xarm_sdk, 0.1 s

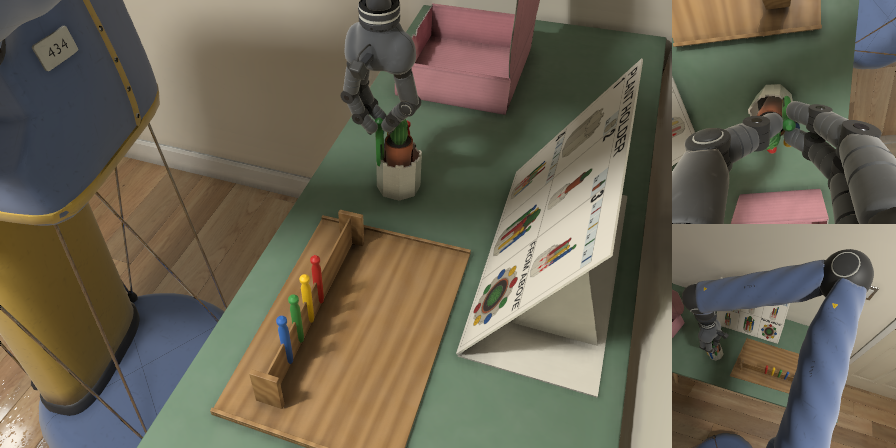R 598 108 161, 0 4 -100, -96 28 1, 1, tips 0 -12 176, 15 12 178, -15 11 178. Camera 790 -773 806, -22 68 -70, 97 26 -5
arm.set_servo_cartesian([597.6, 108.0, 160.5, 179.6, 2.4, -106.3])
arm.set_gripper_position(7)
arm.move_thumb(0.0, -12.5, 176.3)
arm.move_index(15.2, 11.5, 178.0)
arm.move_middle(-15.2, 10.9, 178.2)

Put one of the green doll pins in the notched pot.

arm.set_servo_cartesian([598.2, 108.2, 153.5, 179.6, 2.4, -106.3])
arm.set_gripper_position(0)
arm.move_thumb(0.0, -10.7, 175.7)
arm.move_index(15.2, 10.5, 177.5)
arm.move_middle(-15.2, 9.0, 177.5)
